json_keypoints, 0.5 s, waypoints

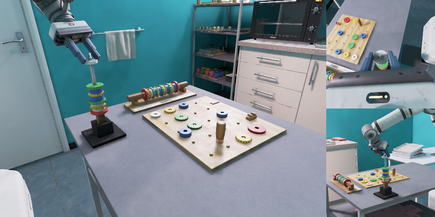R 413 322 274, 23 -67 -71, -95 -32 0, 40. Base. Camera 227 -328 389, 51 75 -42, 81 -58 -4
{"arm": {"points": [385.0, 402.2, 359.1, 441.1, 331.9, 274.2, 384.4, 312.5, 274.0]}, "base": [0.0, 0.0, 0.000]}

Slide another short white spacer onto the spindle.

{"arm": {"points": [385.2, 402.0, 293.3, 436.5, 330.2, 208.2, 389.2, 314.0, 208.1]}, "base": [0.2, 0.0, 0.000]}
